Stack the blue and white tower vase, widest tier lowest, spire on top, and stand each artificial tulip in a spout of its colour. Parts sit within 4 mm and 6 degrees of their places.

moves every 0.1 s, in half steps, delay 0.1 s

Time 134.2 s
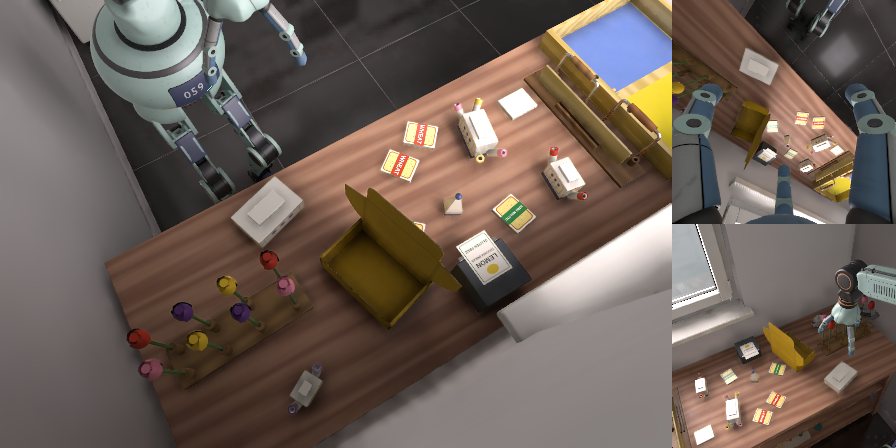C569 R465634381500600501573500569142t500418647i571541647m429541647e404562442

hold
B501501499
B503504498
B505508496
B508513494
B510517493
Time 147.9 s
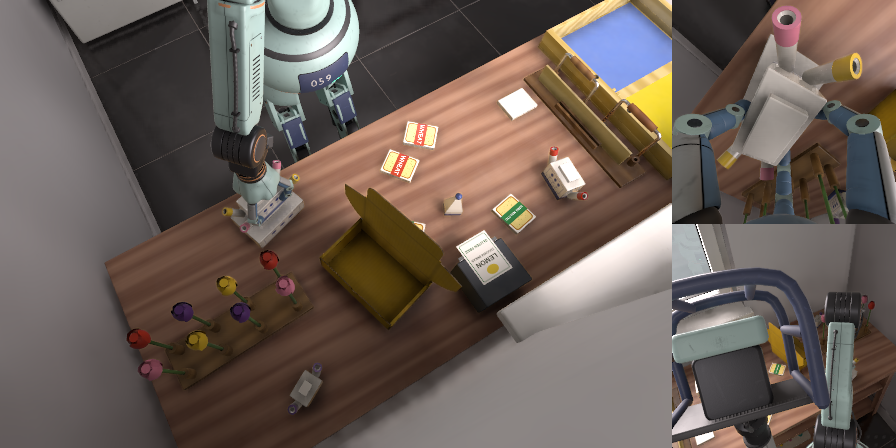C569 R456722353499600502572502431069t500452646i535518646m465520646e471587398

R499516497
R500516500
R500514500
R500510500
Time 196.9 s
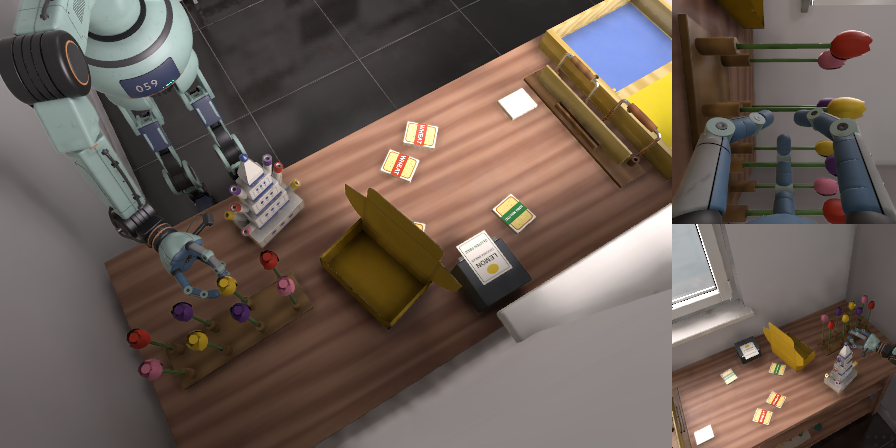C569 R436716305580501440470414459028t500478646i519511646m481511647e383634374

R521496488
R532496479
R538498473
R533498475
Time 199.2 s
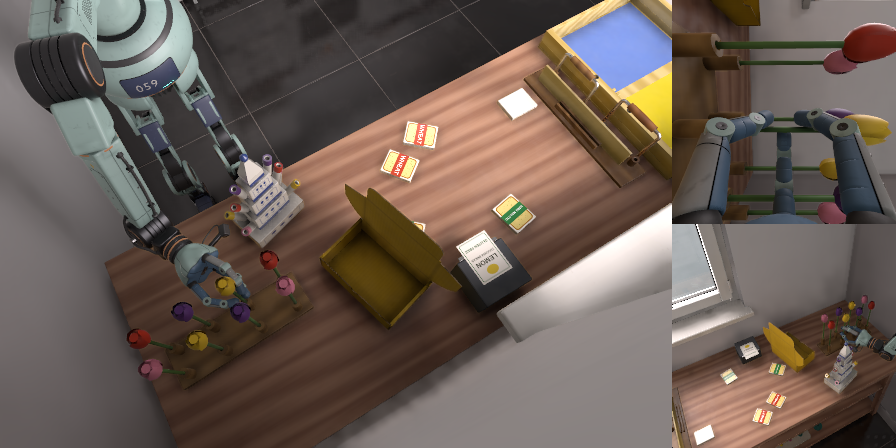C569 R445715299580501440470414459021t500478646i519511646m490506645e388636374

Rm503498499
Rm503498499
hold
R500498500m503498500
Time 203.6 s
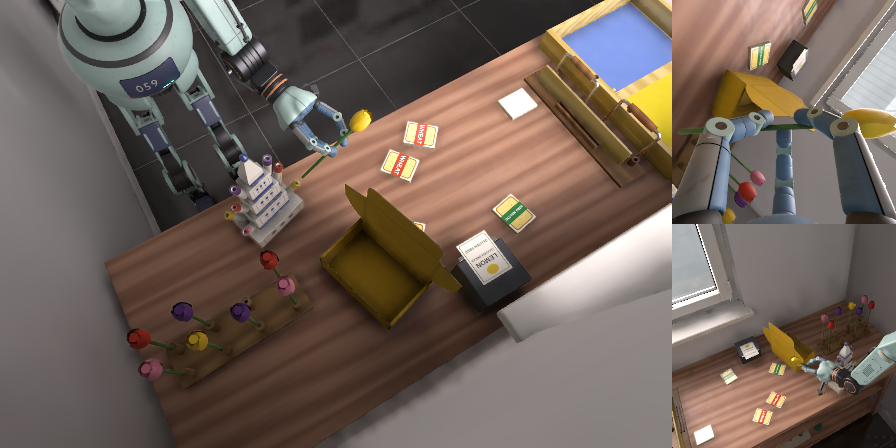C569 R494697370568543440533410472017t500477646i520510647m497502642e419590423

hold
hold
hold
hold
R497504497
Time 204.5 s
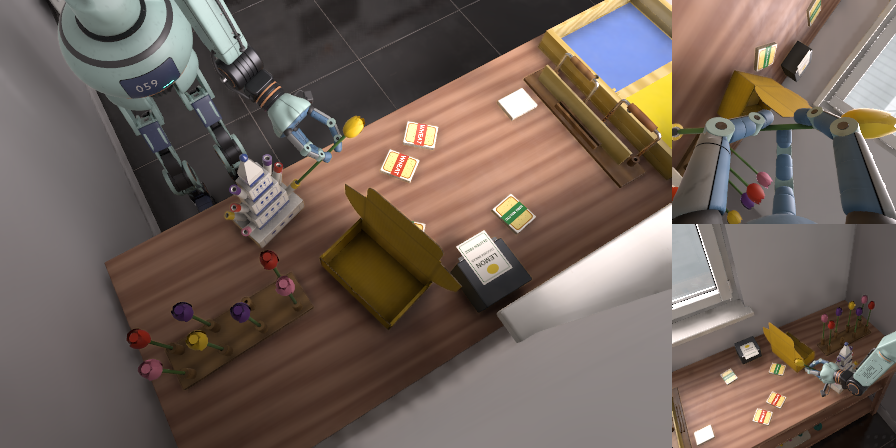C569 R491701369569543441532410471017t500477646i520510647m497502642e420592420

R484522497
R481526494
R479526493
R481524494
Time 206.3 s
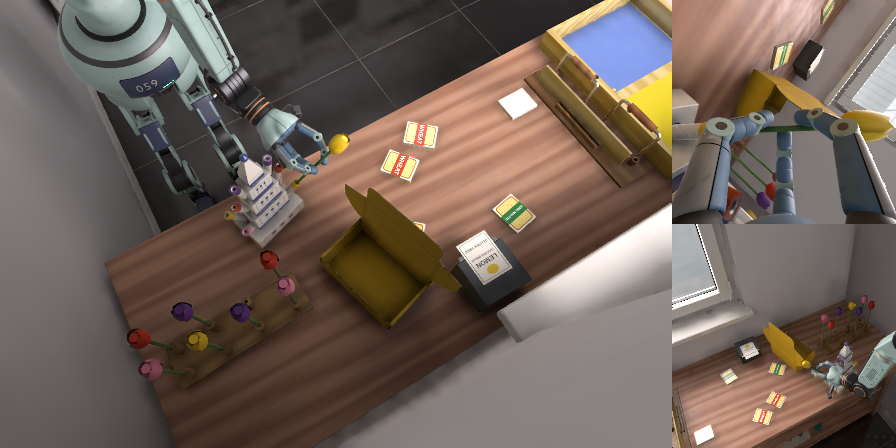C569 R484709367569543441532410471020t500478646i519511647m492505642e421598414

Rm496502501
Rm496502501
Rm496502501
Rm496502501
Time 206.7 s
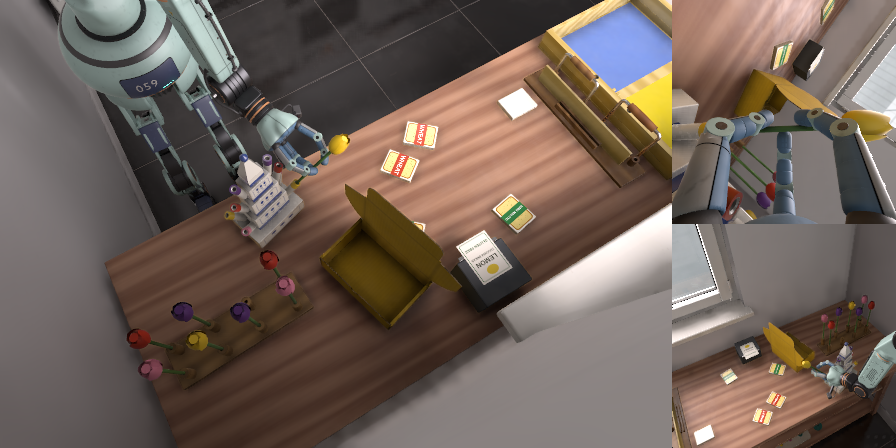C569 R484709367569543441532410471023t500478646i519511647m488508643e421598414

R499500502m496502501
R494498511m496502501
R484492522
R468480534
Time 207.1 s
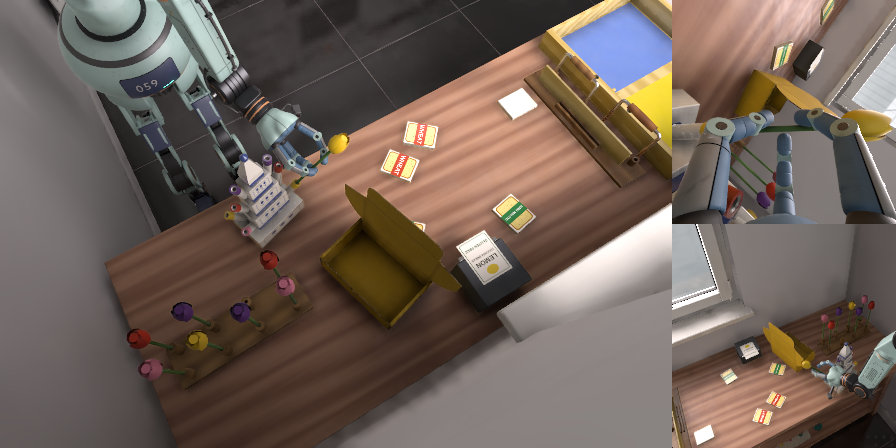C569 R483709368569543441531410471026t500478646i519511647m484510644e421598414

R455464540
R450442532501498496500
R451424520502494494500m500500501
R456410507504492493500
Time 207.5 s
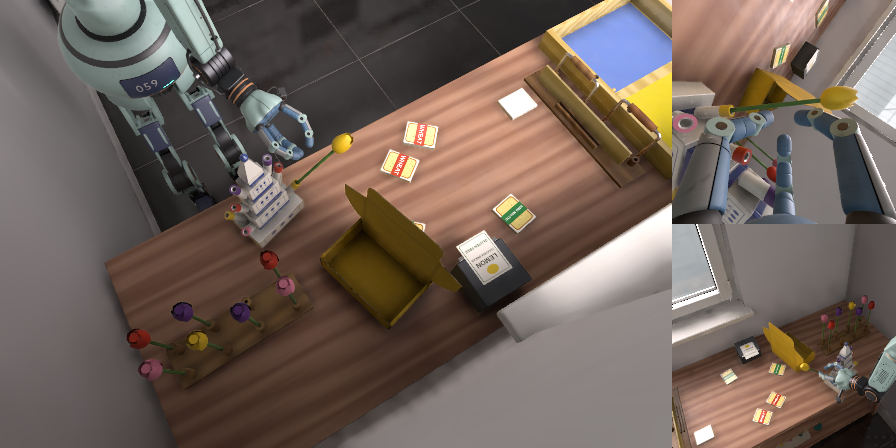C569 R473699376570542442530409471027t500478646i519511647m482510645e412586420

R459402495505492491500
R461400489505492491500m500500501
R460404487506490489500
R458408482506490489500
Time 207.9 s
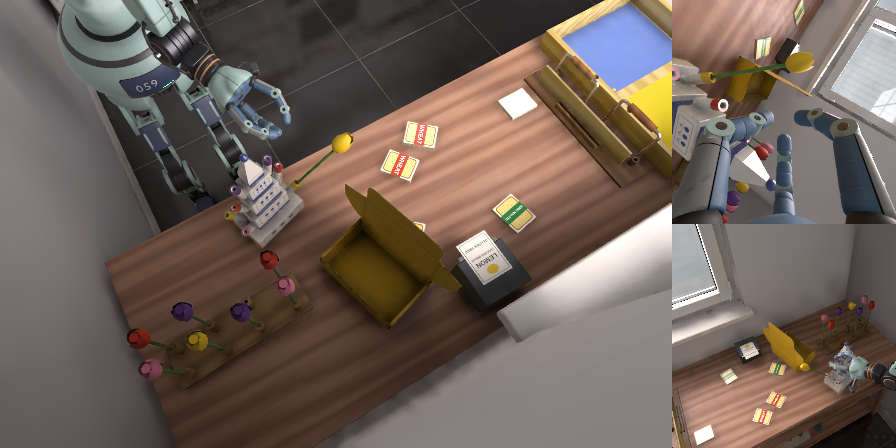C569 R466681376575540447527409470028t500478646i519511647m482511646e396573427

R454408474506488487500
R449422462507488485500
R447446451509486486500
R451486438509486486500
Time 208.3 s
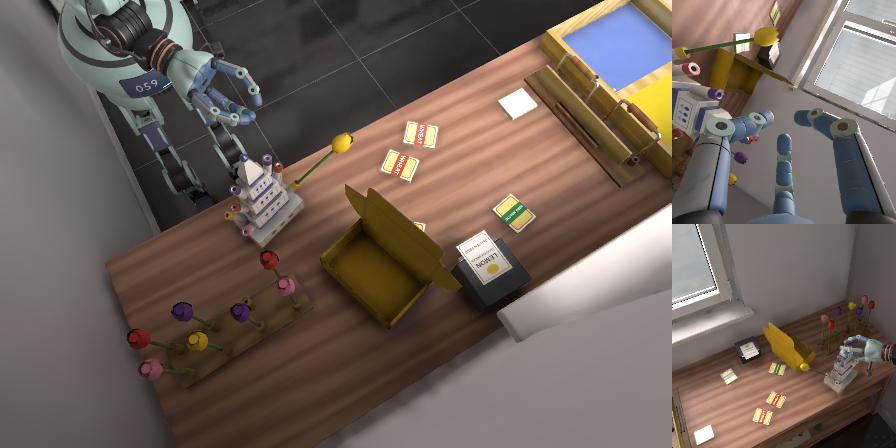C569 R456661370583534456521408467028t500478646i519511647m482511646e380565436

R457522431507486485500
R462546422507486485500
R464556419507488485500
R466564417509486484500
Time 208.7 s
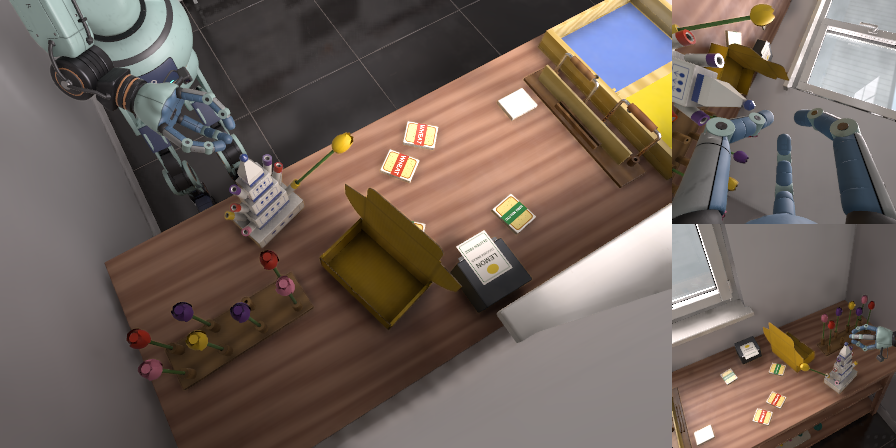C569 R446663356590528467515408463028t500478646i519511647m482511646e379571421

R472566419510484482500
R481572422508484482500
R490578427508486484500
R498582430507488485500
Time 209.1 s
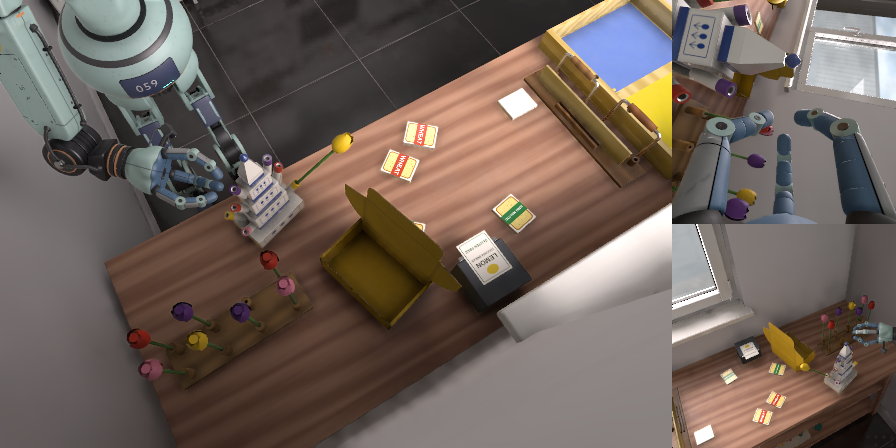C569 R440677339596517480507410458028t500478646i519511647m482511646e377591395

R502584431507490485500
R507586435506490487500
R510586438506492489500
R514584439506492489500
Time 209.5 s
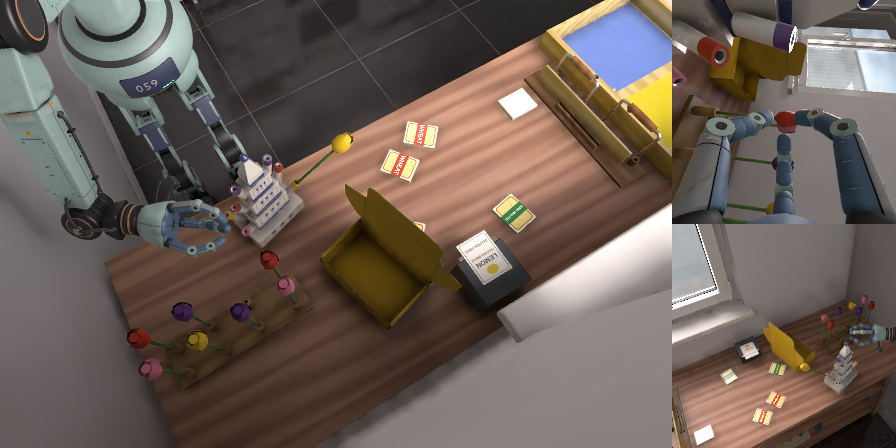C569 R441698322599507491502412453028t500478646i519511647m482511646e376625375

R518578445505494491500
R536562455504496493500
R552540469502498494500
R550518483
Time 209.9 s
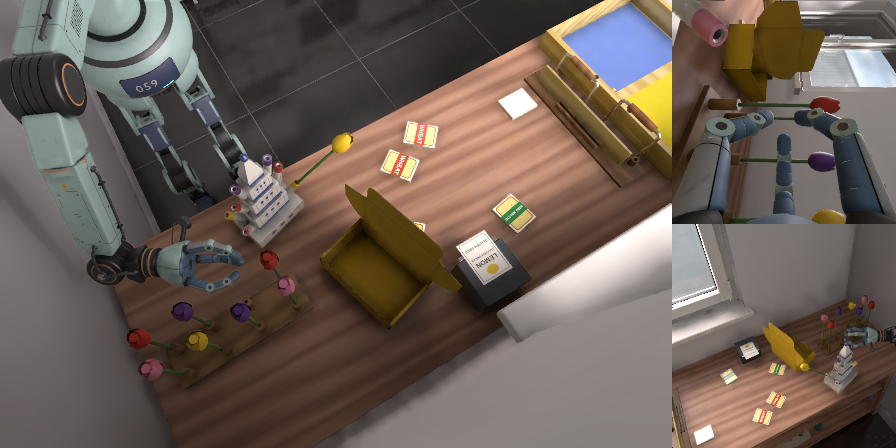C569 R445712313600501497499413450028t500478646i519511647m482511646e377645371

R536504493500502500500
R518498497
hold
hold
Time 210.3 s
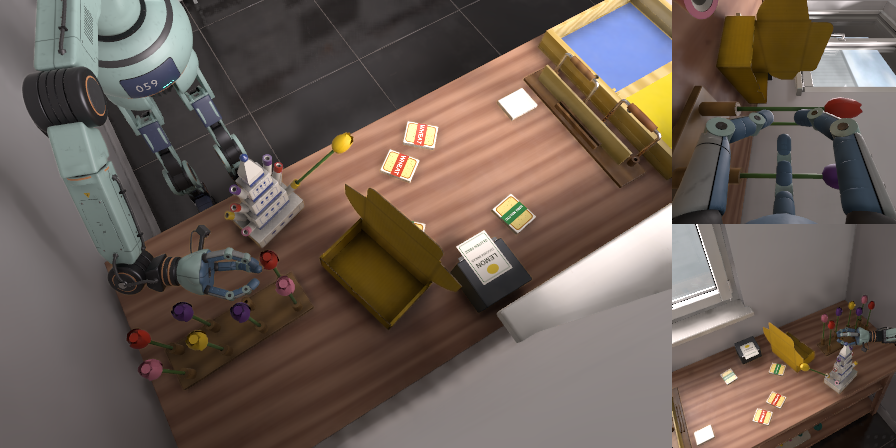C569 R453715310600500497498414450028t500478646i519511647m482511646e381651371

R502500501
hold
R502500501
R503500499
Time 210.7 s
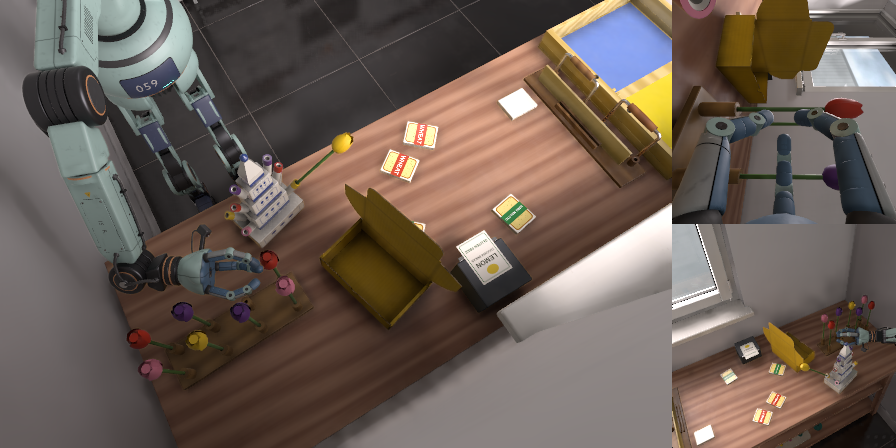C569 R453715310600500496498414450028t500478646i519511647m482511646e381651371

hold
hold
hold
R510500501
R522500503
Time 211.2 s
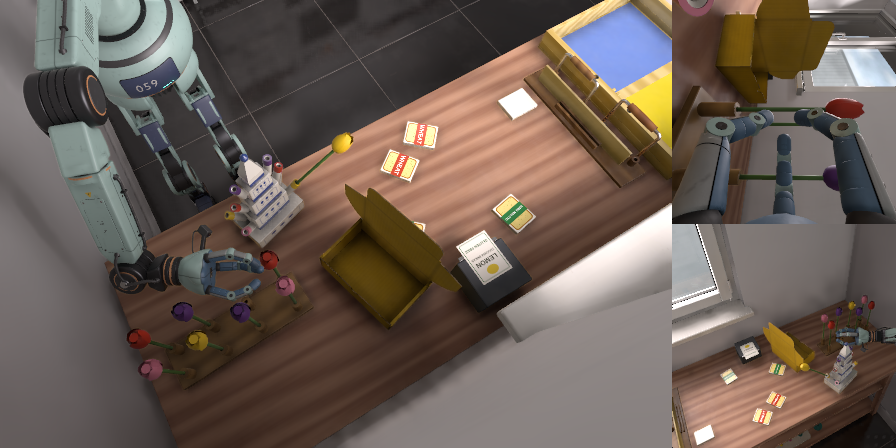C569 R453715310600500497498414450028t500478646i519511647m482511646e382651371

R537500504
R544500502
R539500498
R527500496
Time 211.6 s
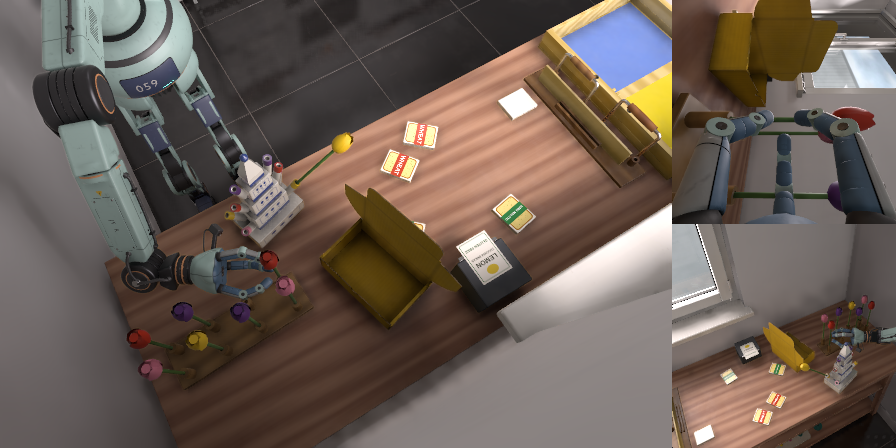C569 R460715311600500497498414450028t500478646i519511647m482511646e386652372

R513500498
R504500499
hold
hold
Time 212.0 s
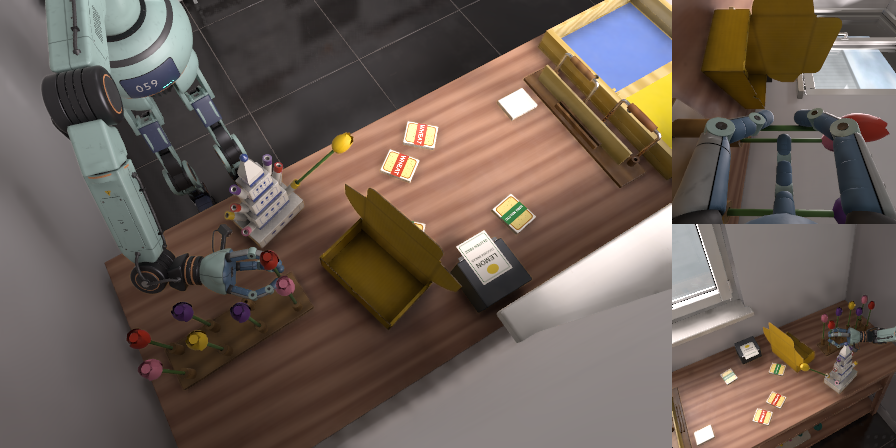C569 R464715310600500497498414450028t500478646i519511647m482511646e387653372

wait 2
R498500499
hold
R498500499
hold
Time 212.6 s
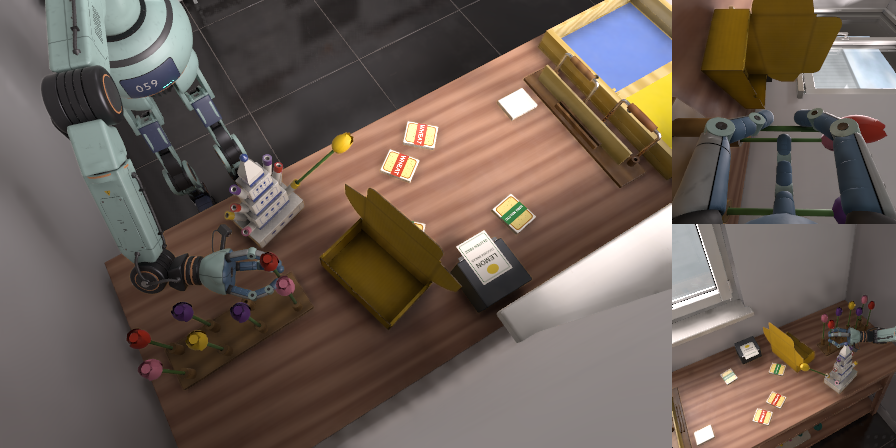C569 R464715310600500497498414450028t500478646i519511647m482511646e387653372

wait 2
Rm503498500
hold
Rm503498500
Rm504498499
Rm504498499
Rm504498499
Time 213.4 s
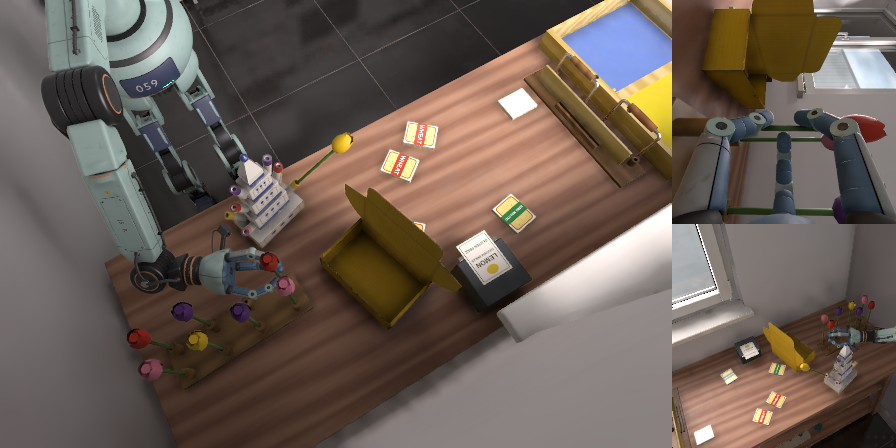C569 R464715310600500497498414450025t500478646i519511647m485509646e387653372

Rm504498499
Rm504498499
Rm504497499
Rm504497499
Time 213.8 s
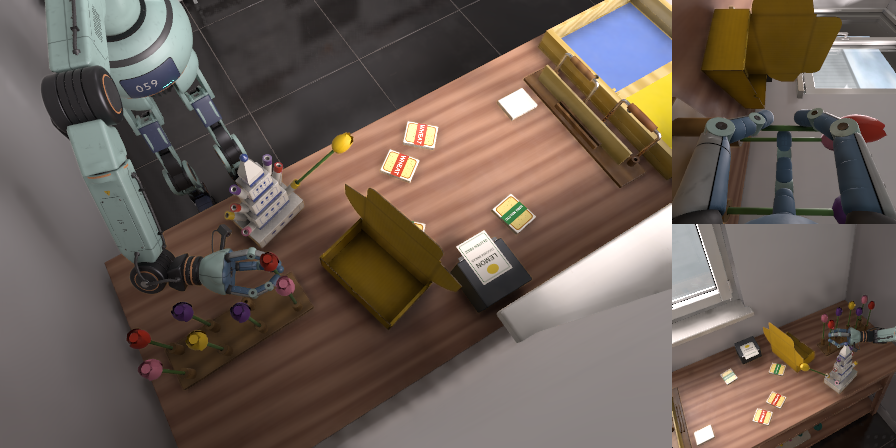C569 R464715310600500497498414450022t500478646i519511647m490506645e387653372

Rm504497498
Rm505497498
R500498500m505497497
R500492500m505497497
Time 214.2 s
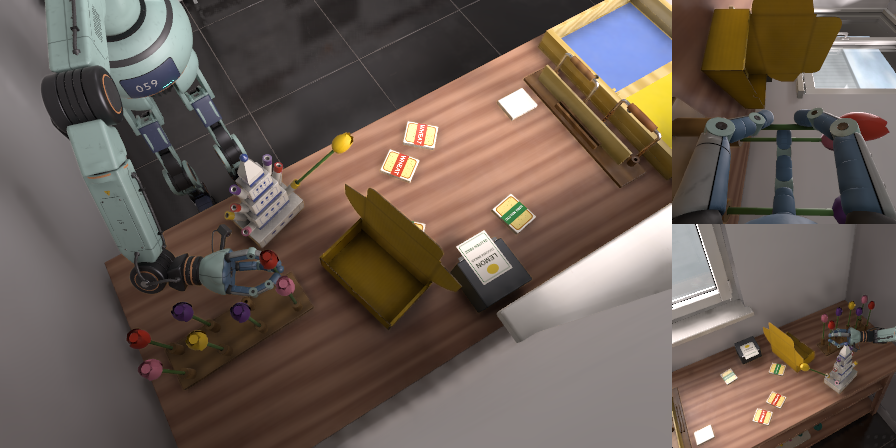C569 R464715310600500497498414450019t500478646i519511647m493504645e387653372

R500482500m505497497
R500466500m505497497
R500452500
R500446500
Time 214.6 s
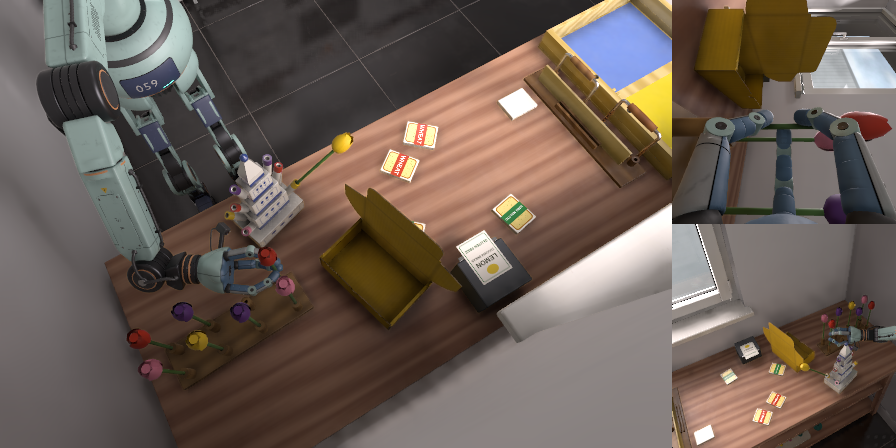C569 R464710310600500496498414450019t500477646i520510647m494503644e387649373

R501448498
R501460498
R500474500
hold
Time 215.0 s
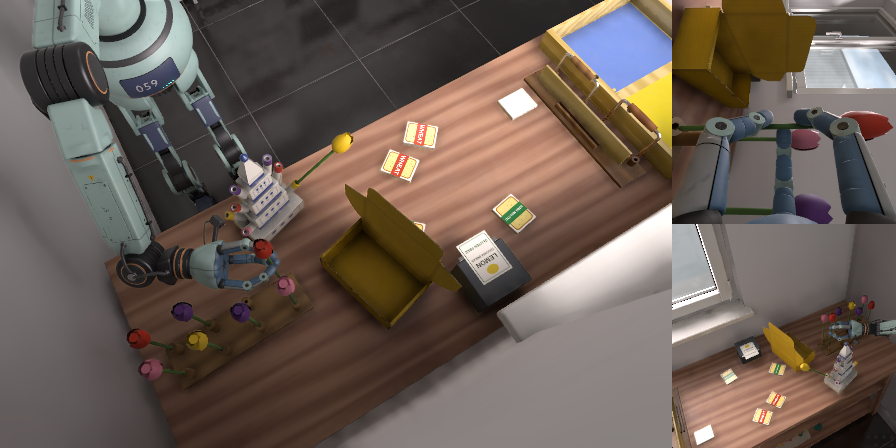C569 R464699310600500496498414450019t500477647i520510647m494503644e387638374

R500498500
hold
hold
R501488504
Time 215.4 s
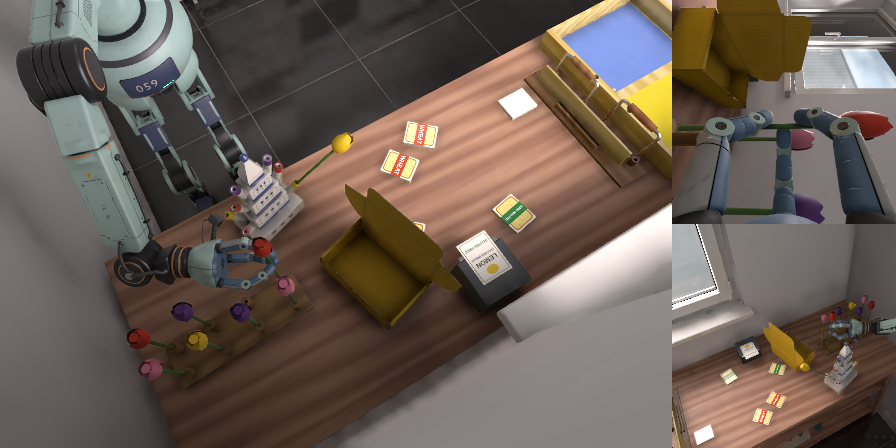C569 R464699310600500496498414450019t500477646i520510647m494503644e387638374

R501470511497500503500
R502444520494500506500
R505424529493500508500
R507410536493500508500
